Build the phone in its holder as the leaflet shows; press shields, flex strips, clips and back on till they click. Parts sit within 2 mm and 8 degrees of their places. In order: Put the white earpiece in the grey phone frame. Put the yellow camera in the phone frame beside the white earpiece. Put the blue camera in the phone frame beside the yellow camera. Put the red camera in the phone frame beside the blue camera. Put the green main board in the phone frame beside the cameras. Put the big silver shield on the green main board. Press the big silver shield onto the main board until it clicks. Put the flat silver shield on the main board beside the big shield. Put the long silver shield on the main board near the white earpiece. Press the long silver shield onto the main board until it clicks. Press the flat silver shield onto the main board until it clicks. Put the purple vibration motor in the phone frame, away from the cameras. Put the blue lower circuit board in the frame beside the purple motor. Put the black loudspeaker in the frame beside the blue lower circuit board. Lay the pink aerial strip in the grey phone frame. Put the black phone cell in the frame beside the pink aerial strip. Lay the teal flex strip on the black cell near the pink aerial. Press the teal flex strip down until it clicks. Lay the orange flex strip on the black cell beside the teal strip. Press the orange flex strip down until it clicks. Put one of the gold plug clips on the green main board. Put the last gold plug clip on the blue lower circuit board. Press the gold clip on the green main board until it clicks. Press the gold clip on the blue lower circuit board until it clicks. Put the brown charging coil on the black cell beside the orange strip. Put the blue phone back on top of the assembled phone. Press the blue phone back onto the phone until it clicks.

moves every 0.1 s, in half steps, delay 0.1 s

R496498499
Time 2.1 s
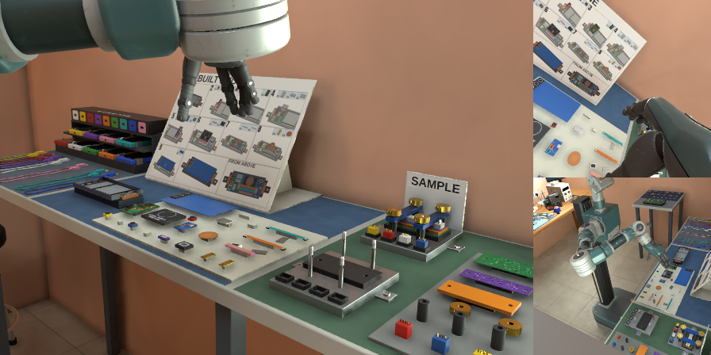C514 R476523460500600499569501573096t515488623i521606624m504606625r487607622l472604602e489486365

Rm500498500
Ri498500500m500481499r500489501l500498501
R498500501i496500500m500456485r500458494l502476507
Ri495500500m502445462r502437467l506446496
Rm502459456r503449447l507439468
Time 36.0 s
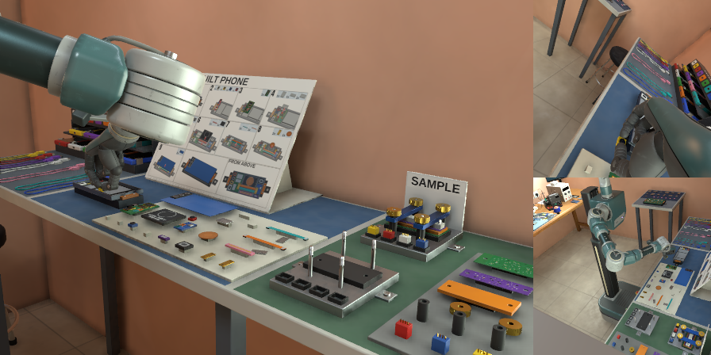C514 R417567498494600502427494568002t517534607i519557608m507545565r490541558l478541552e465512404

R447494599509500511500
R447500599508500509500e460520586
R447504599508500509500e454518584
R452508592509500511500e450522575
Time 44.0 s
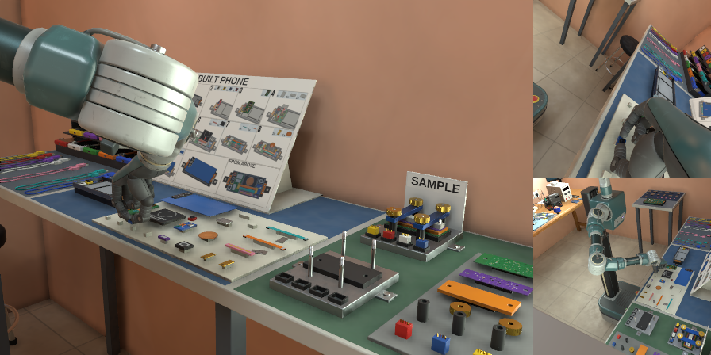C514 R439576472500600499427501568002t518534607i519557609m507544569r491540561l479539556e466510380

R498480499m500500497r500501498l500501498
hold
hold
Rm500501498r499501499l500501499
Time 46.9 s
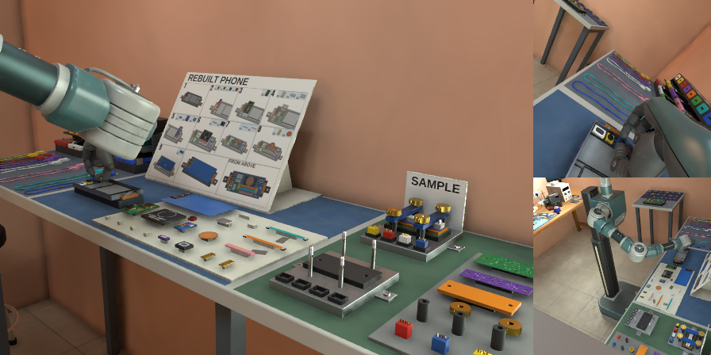C514 R401574540479597515428475565003t518533607i518557608m507545564r490541558l478541553e443524440

R498504499
hold
hold
Rt500503498i501497498r500501499
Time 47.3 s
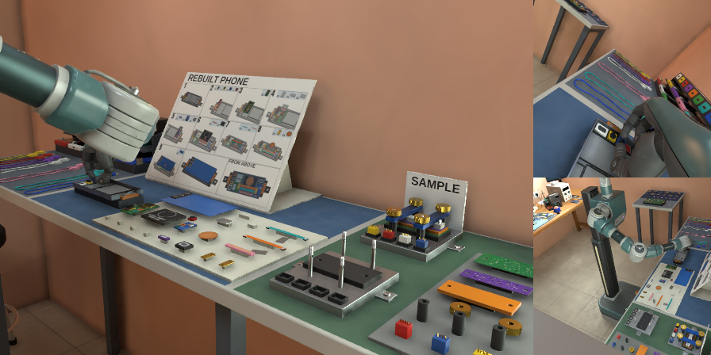C514 R400575540479597515428475564003t518533607i518557608m507545564r490541558l478541553e443524440

Rt500501499i500499499
Rt500499500i500501500r500499500
Rt500498500r500499501
Rt500497500i500502500
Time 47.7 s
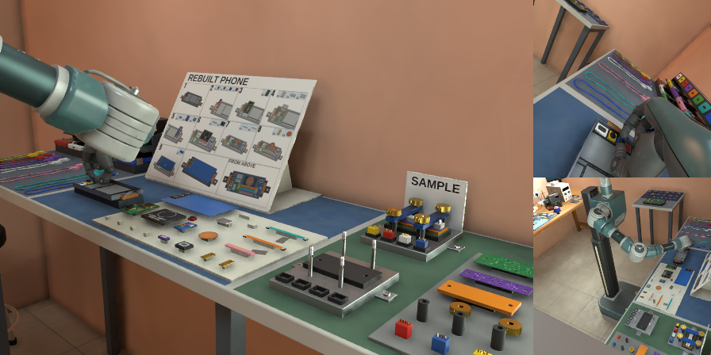C514 R401575540480597515428475564003t518533607i518557608m507545564r490542558l478541553e443524440

Rt500498500i499504500m500499504r500500502l500499502
Rt500501500m500500506r500498503l500499504
Rt500501500m500500506r500499506
Rm499500506l500500503
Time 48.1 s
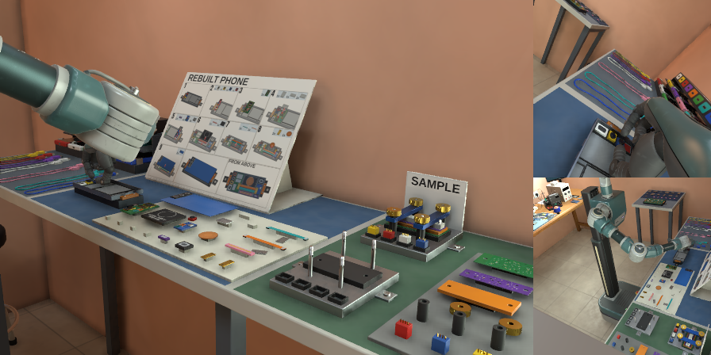C514 R401575540480597515428475564007t518531607i518561608m507544568r490540560l478540555e443524440

R498496499m499500502
R498490499m500500502r500500502l500500502
R498482499i500500499m500500502r500500502
R501476498m500500502
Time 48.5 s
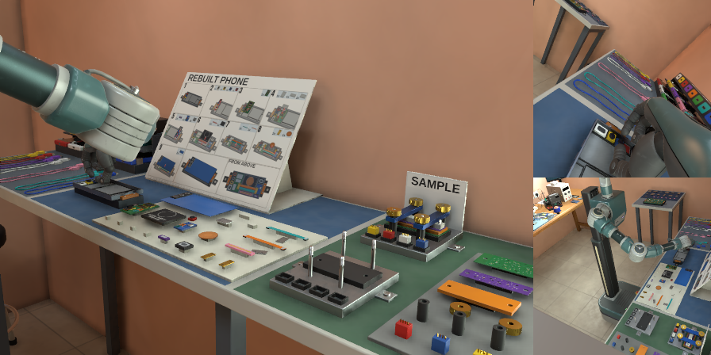C514 R401574540479597515428475564006t518532607i518562608m506544572r490540565l478540558e443524440

R509476498l501499501
R516480496
R511488497
hold
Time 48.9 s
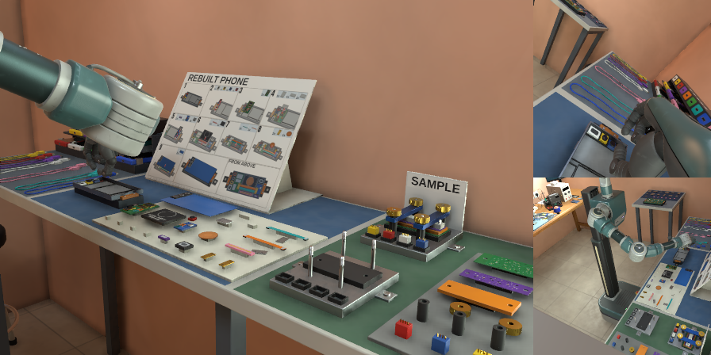C514 R403570540480597515428475565006t518532607i518562608m506544574r490540566l479539559e445522440

hold
hold
hold
R511498493494502492500
R521498485488502484500
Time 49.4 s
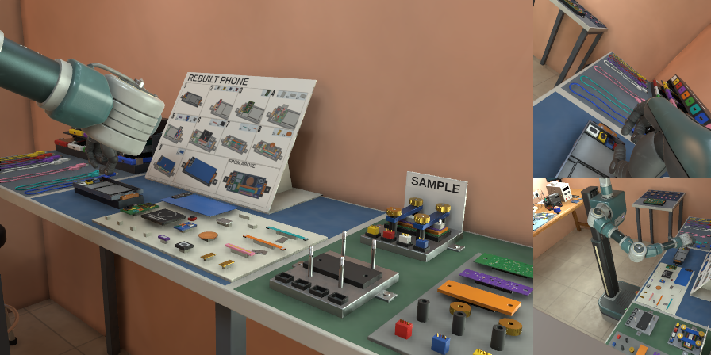C514 R403569540480597514428475565006t518532607i518562608m506544574r490540566l479539559e445522440

R532496478485502479500
R535498475484502476500
R529498479485502479500e515462506
R517498486488500486500
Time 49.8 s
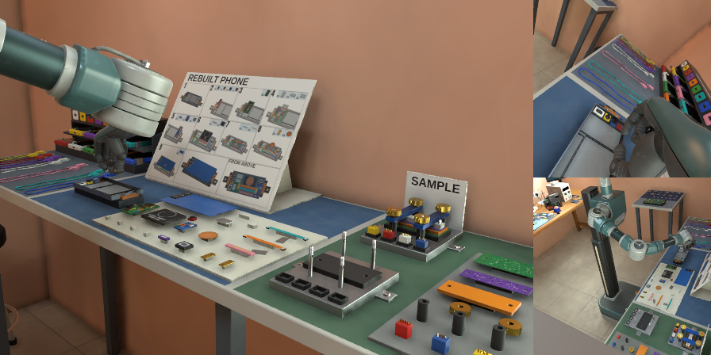C514 R411569535495600504427494568006t518532607i518562608m506544574r490540566l479539559e449515439

R508498494492500491500
hold
hold
hold
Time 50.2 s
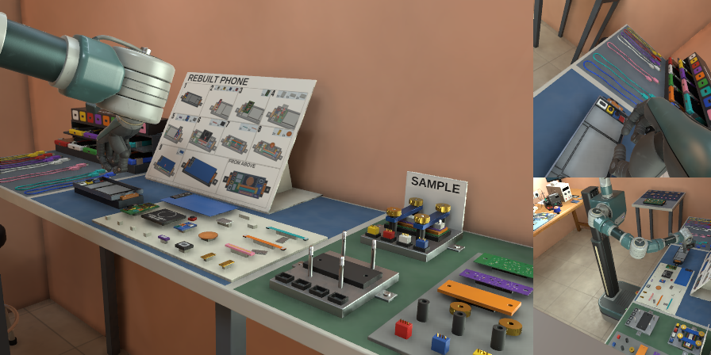C514 R413569533500600499426501568006t518532607i518562608m506544574r490540566l479539559e450511441

hold
R496500499
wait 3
Rt503502501i500503502m500500502
Rt524514502i497522510m499502517r500500506l500500501
Rt541530495i501552507m498527545r499507531l499500516
Rt543546482i503567492m497578544r494547553l492521540
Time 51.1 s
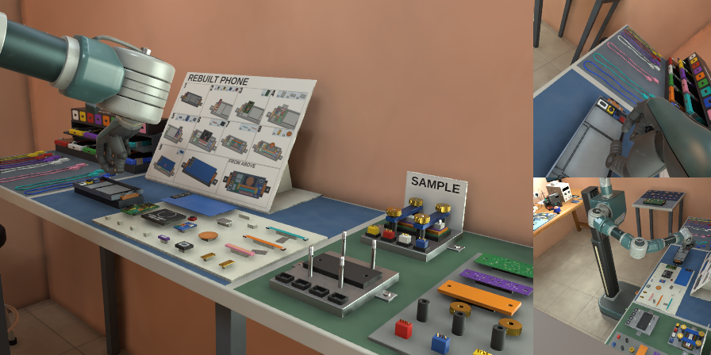C514 R413569533500600499426501568006t532538609i516575615m506544585r490539570l479539560e450511441

Rt522553470i509552484m499599515r494592533l483564537
Rt497546470i508527485m500582482r494592502l481578511
Ri506510492l487561486
Rt490511493i503503498m501510491l497522488
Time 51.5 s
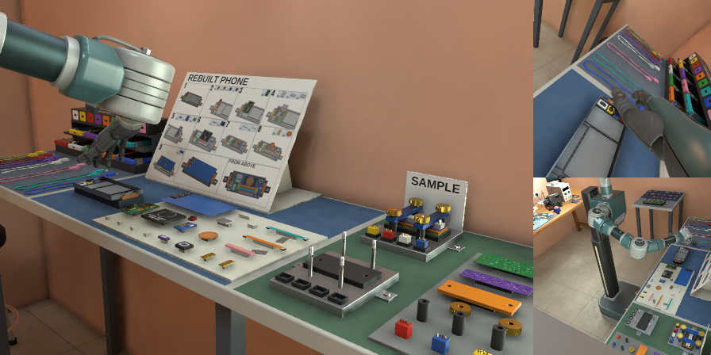C514 R413569533500600499426501568030t564598578i524638602m504647609r483631610l461607598e450511441

Rt494498505i502494506m500477515r500494504l499506495
Rt494488513i503486512m501420518r503446518l503479513
Rt487481517i502476517m501394479r506405492l512436508
Rt481479515i502481512m501420442r506413452l518421476
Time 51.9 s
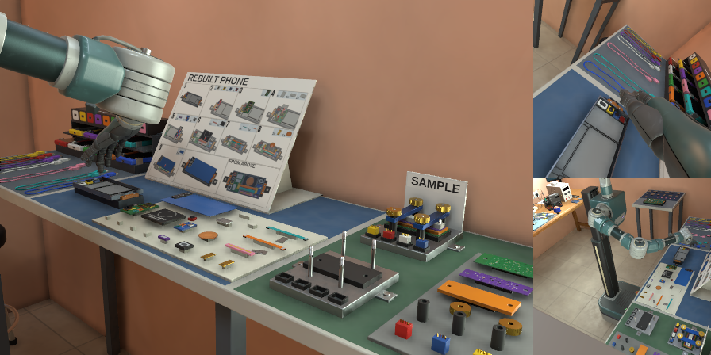C514 R413569533500600499426501568003t552596585i528630610m505597626r485605620l461607598e450511441

Rt483489506r504453443l513444453
Rt491493503i500492504l508482459
Rt497497500m500500493l503500482
Rt499497501r500501494l501501495
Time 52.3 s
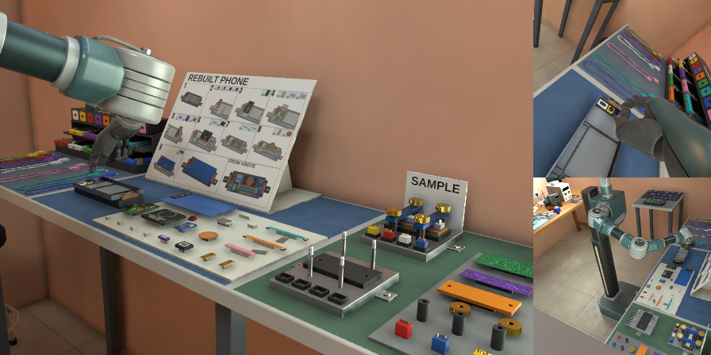C514 R413569533500600499426501568000t534581594i529612620m505540566r490536564l478537558e450511441

R498502499503500503500t500498500m500500499l500500497
R499506496510500509500t499499500r500502496
R502512492514500517500r500501499l500500499
R504516493517500520500
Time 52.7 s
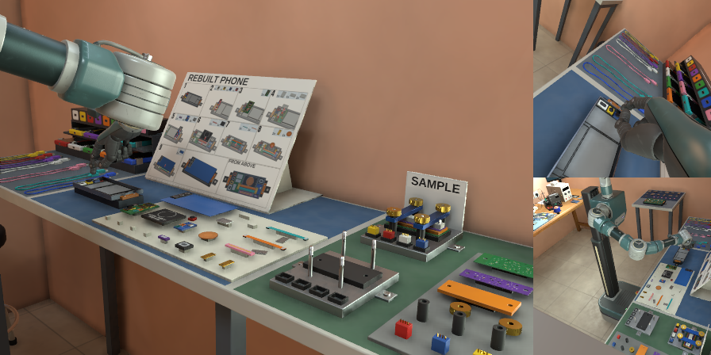C514 R413570533496600504427494568000t533578595i529610621m505540564r490538559l478537554e450513439

R504520493519500520500
R504520493519500520500
R504516495518500518500
R504512495514500515500
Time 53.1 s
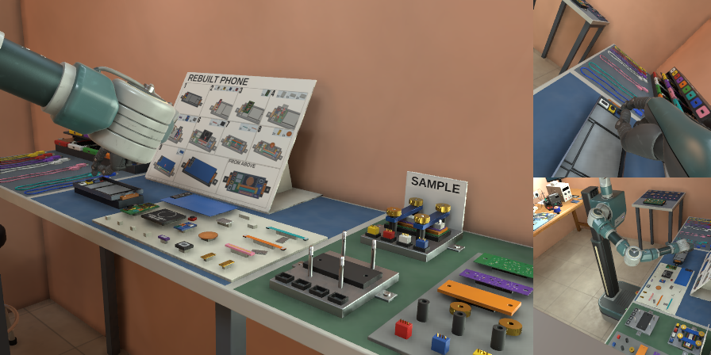C514 R414574532481597517429474565000t533578595i529610621m505540564r490538559l478537554e450523431

R501510498510500509500
R498514499
R496514499
R496512499
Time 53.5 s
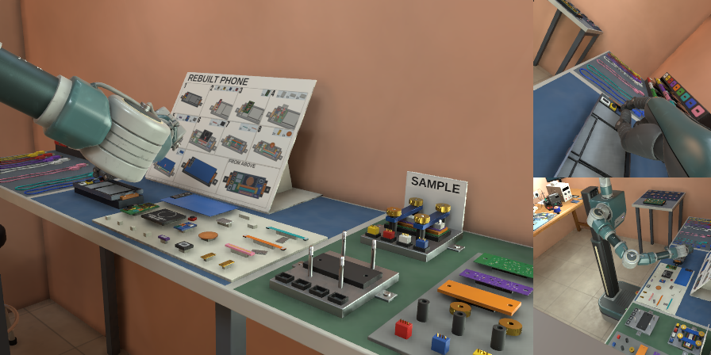C514 R415576532475594523431467564000t533578595i529610621m505540564r490538559l478537554e449528428

R498508501
hold
R496504501
R493504502i500498501
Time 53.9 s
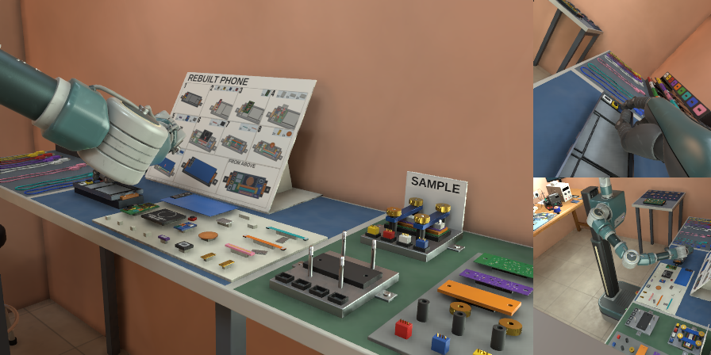C514 R415578532475594523431466564000t533578595i529612621m505540564r490538559l478537554e448529428

Ri500497501
R495504503498500499500
R496502501
R494502498i499497501
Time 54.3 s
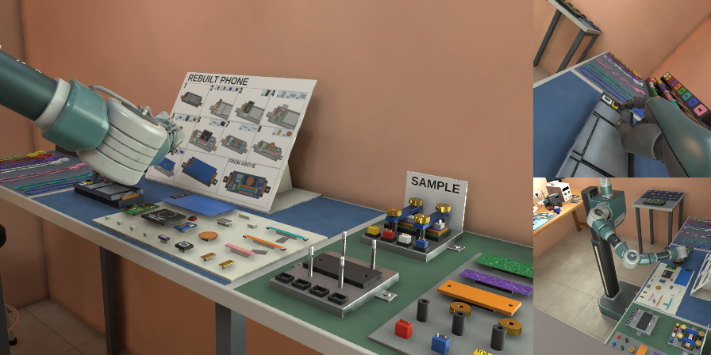C514 R414578533474594523431466564000t533578595i529611621m505540564r490538559l478537554e447529428

R497504497i499497501
R500504500
hold
R498502501
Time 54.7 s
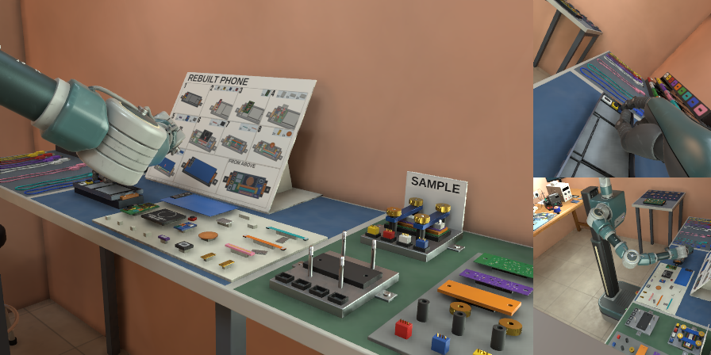C514 R414578533474594523431466564000t533578595i529611621m505540564r490538559l478537554e447530428

R498500501i500496502
R498496499
R498488499
R498478499e512484502
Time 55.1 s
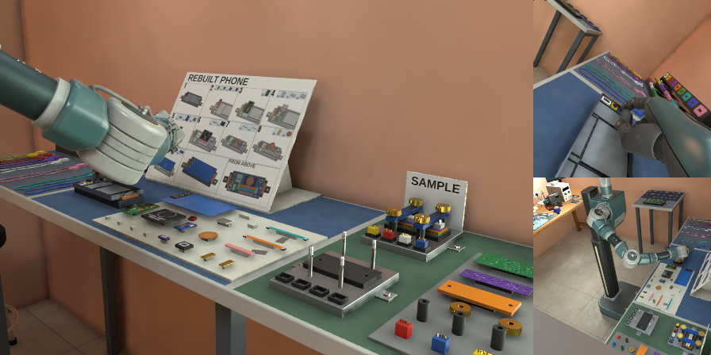C514 R414577533474594523431466564000t533578595i529609622m505540564r490538559l478537554e447529429

R491472503497500495500i500499500e512474508
R483476509491500489500i500502499
R470476518486500483500i500503499
R458474527483500480500
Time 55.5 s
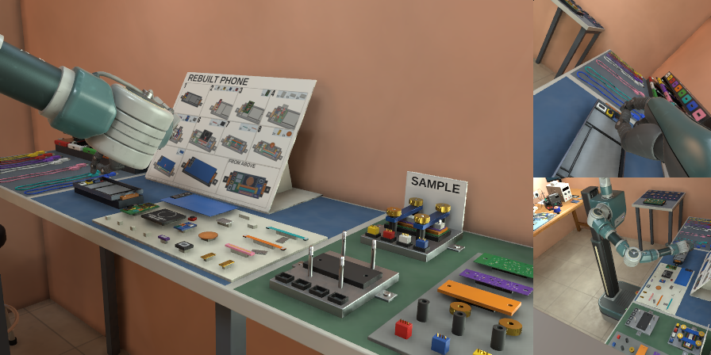C514 R412572534480596518429473565000t533578595i529608622m505540564r490538559l478537554e450524431

R456472529481500480500
R458472527482500478500
R466476521483500480500
R475482515486500483500
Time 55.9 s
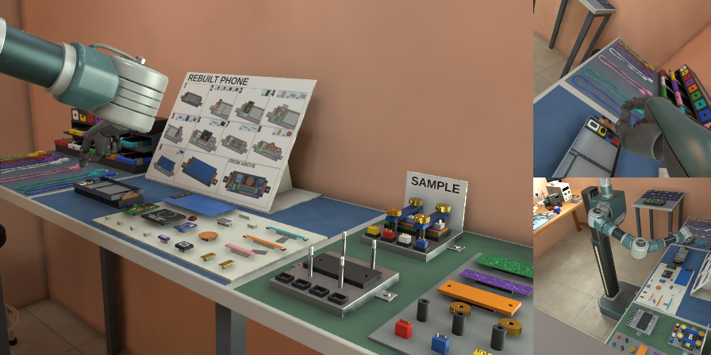C514 R404567540494600505426492567000t533578595i529610622m505540564r490538559l478537554e447514443

R485490508491500489500
hold
hold
hold
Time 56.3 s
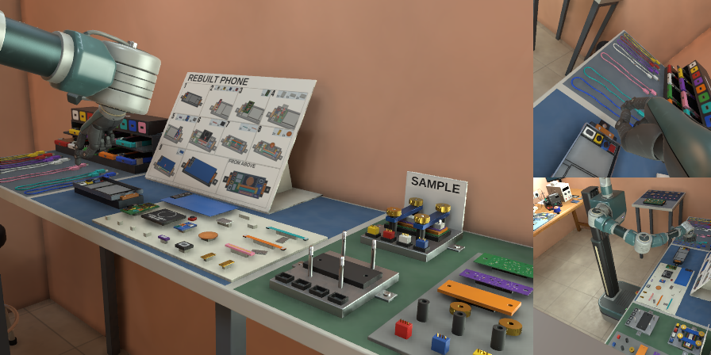C514 R402565541501600499426501568000t533578595i529610622m505540564r490538559l478537554e443509449

R498500499
Rt500498502i499500500
Rt499484517i496499501m500501501
Rt494457530i491498502m501501505r500500502l500500501
Rt489432528i490496502m501502507r500501505l501500502
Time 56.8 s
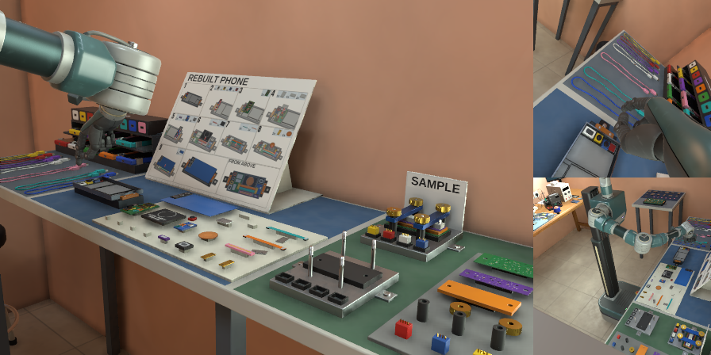C514 R402565541501600499426501568000t532570605i526610622m505540565r490538559l478537554e444509449

Rt485428513i491496502m501501506l501501504
Rt487448500m500502505l501500502
Rm500502504
Rr500501501l500501501
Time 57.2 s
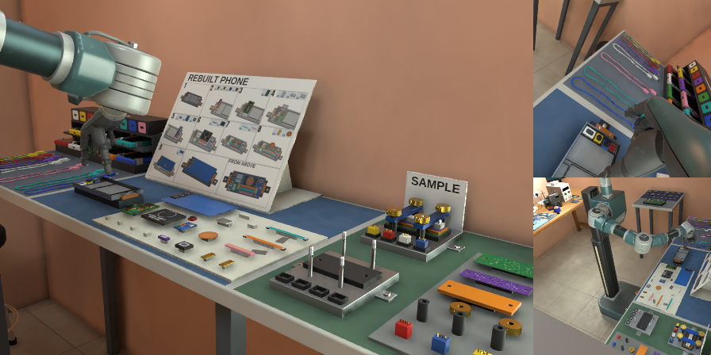C514 R402565541501600499426501568065t517493625i516605624m506542572r490539564l479538557e443509449

hold
R512504489r500501501
R538512472r500501501l500500501e525504472
R553516464r500501501l500500501e532506462
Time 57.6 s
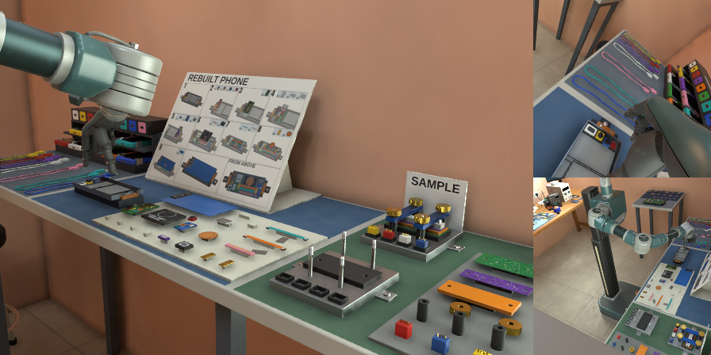C514 R404566540501600499426501567071t515488623i516604624m506544574r490540565l479539558e444509448

R548514464e527508464
R530510476e516508475
R512504489500500500500e505504489
Re500502500
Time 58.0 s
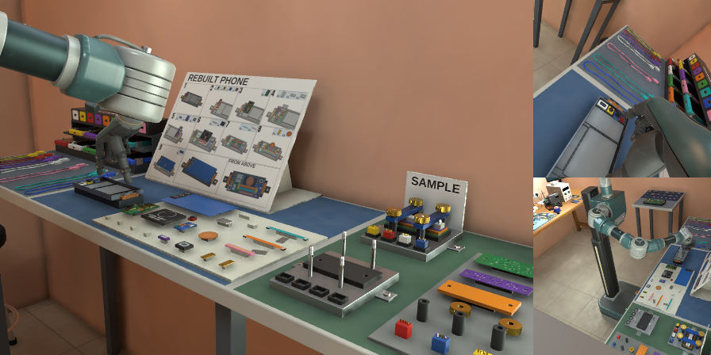C514 R413569533500600500426500568071t515488623i516604624m506544574r490540566l478539559e450511441

R498500501
hold
hold
Rt514508502i501507498m500500504r500500501
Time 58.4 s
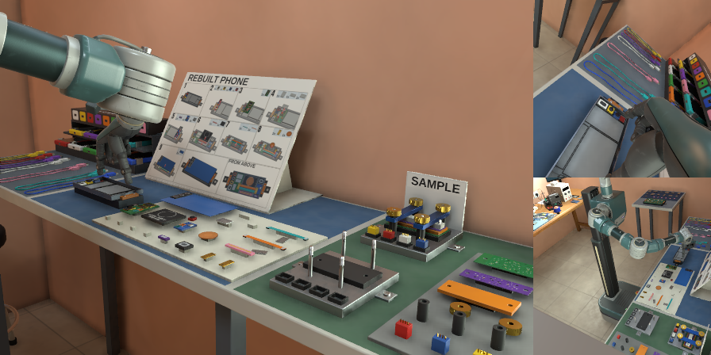C514 R413569533500600500426500568071t515488623i516604624m506544574r490540566l478539559e450511440

Rt544534499i504520490m498508528r499500516l501500504
Rt559564482i507529483m497548550r496519544l498505526
Rt542586462i509531477m497593533r493569549l488538544
Rt498586453i507519484m499595502r493600517l484575527
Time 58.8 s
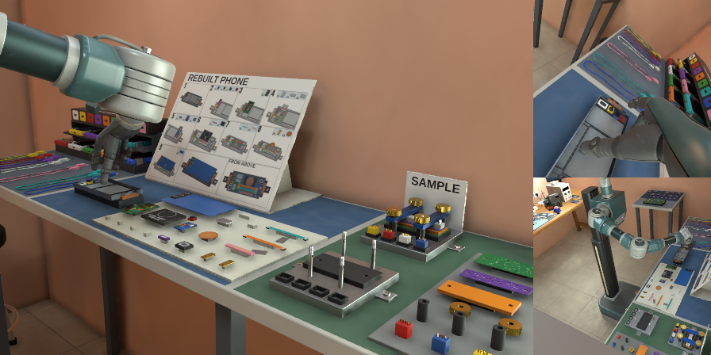C514 R413569533500600500426501568051t569532616i521628612m503568619r489547598l476538576e450511441

Rm502560481r496579491l484577500
Rt480525486l488546483
Rt490505500i501497503m501498501r500507494
Rt496494509i502488511m500453519r501481512l499498501
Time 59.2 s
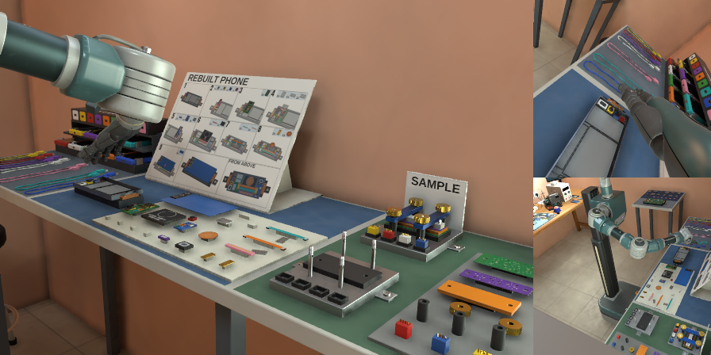C514 R413569533500600500426500568028t559602575i526641600m504648608r483638603l461620589e450511441

Rt491486515i503481515m501405499r505426512l505461517
Rt483481515i502479515m501404459r507401474l514423499
Rt478483510i501485509m501443442r506426441l516425465
Rt484489506i500490505m500484460r503471449l506457454
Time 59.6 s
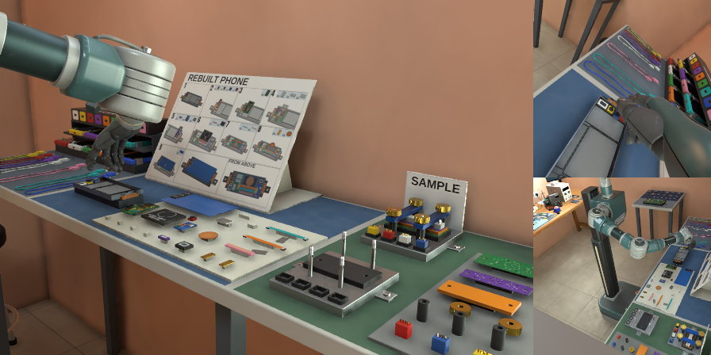C514 R413569533500600500426501568000t544587592i529620616m505544594r489547600l473560599e450511441

Rt493495501i500492504
Rt499497501m500500493r500500494
R498500499501500502500t500498500m500501495r500501495l501501495
R499506496508500509500t500498500
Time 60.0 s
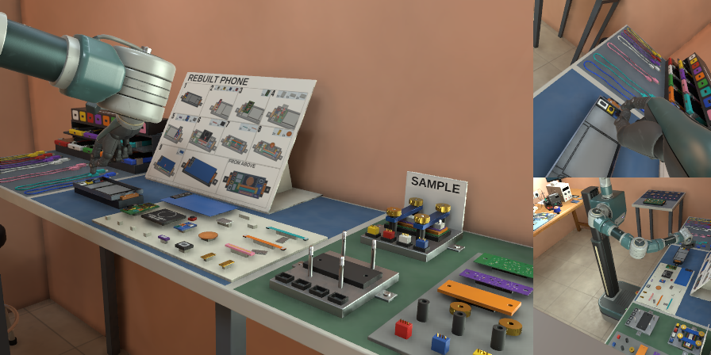C514 R413569533500600500426500568000t533579595i529611621m505539566r490536562l478537558e450511441

R504514493516500517500l500500498
R507522492522500525500l500500499
R507526492525500528500
R507522492522502525500
